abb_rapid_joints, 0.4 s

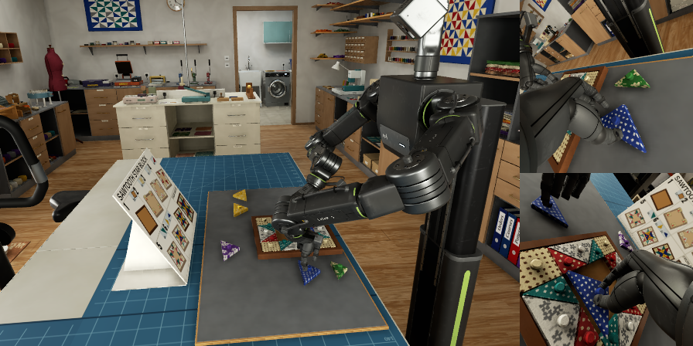R joints 41 29 -77 122 14 -82 60, 398 2 62, 1 -1 -100, 92 39 0, 5, tips 13 25 104, 13 47 106, 6 38 54, -8 35 49, -18 35 44. L joints 73 50 -101 88 119 -70 -104, 425 209 46, 0 0 -100, 65 76 0, 24, tips 12 -14 105, 13 -65 105, 5 -37 62, -9 -34 56, -18 -33 49. Torso joints 884. Base. Camera 636 1031 597, -9 -94 -33, -99 10 -2
T_ROB_R: MoveAbsJ [40.6,28.9,-77.1,121.9,13.9,-81.6,60.5], vmax, fine, tool0;
T_ROB_R: g_MoveTo 4.9;
T_ROB_R: Set_thumb [12.6,24.7,104.4];
T_ROB_R: Set_index [13.5,46.7,105.6];
T_ROB_R: Set_middle [5.8,37.8,54.3];
T_ROB_R: Set_ring [-8.2,34.7,48.7];
T_ROB_R: Set_little [-17.9,35.0,43.7];
T_ROB_L: MoveAbsJ [72.9,49.7,-101.2,87.7,118.5,-70.2,-104.3], vmax, fine, tool0;
T_ROB_L: g_MoveTo 24.3;
T_ROB_L: Set_thumb [12.3,-13.9,104.7];
T_ROB_L: Set_index [12.8,-64.7,105.0];
T_ROB_L: Set_middle [5.1,-36.8,62.3];
T_ROB_L: Set_ring [-8.7,-33.5,55.8];
T_ROB_L: Set_little [-18.1,-33.3,49.4];
Set_torso [883.6];
Set_base [0.0,0.0,0.0];

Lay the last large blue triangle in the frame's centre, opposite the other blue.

T_ROB_R: MoveAbsJ [40.1,29.4,-77.2,121.0,13.1,-79.5,60.5], vmax, fine, tool0;
T_ROB_R: g_MoveTo 0.0;
T_ROB_R: Set_thumb [13.5,32.0,102.7];
T_ROB_R: Set_index [15.1,39.0,103.2];
T_ROB_R: Set_middle [5.8,37.8,54.2];
T_ROB_R: Set_ring [-8.3,34.7,48.6];
T_ROB_R: Set_little [-17.1,34.2,44.4];
T_ROB_L: MoveAbsJ [72.1,49.4,-101.0,87.1,118.5,-69.2,-104.7], vmax, fine, tool0;
T_ROB_L: g_MoveTo 14.6;
T_ROB_L: Set_thumb [12.3,-21.3,104.8];
T_ROB_L: Set_index [12.8,-57.7,105.5];
T_ROB_L: Set_middle [5.1,-36.9,62.4];
T_ROB_L: Set_ring [-8.7,-33.4,55.8];
T_ROB_L: Set_little [-18.1,-33.3,49.1];
Set_base [0.1,0.0,0.0];
